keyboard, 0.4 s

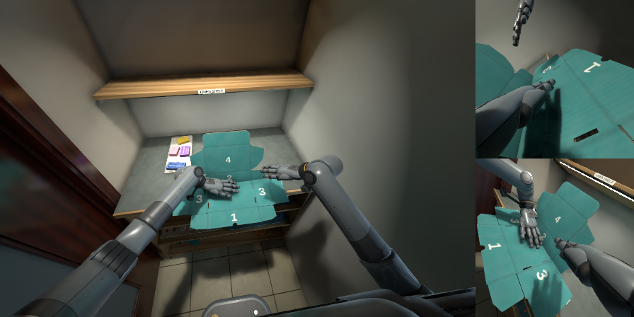R 178 551 396, -9 100 -2, -65 -4 76, 28, tips 58 103 74, 33 143 96, 6 153 102, -22 143 99. L -95 695 433, 10 100 -2, -96 9 -27, 29, tips 58 -103 74, 33 -143 96, 6 -156 98, -22 -145 95. Base. Camera 1525, 0 70 72, 100 0 0

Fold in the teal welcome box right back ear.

R> x1 ring 0 1 -1 L> f1 s1 q1 x2 middle 0 -1 -1
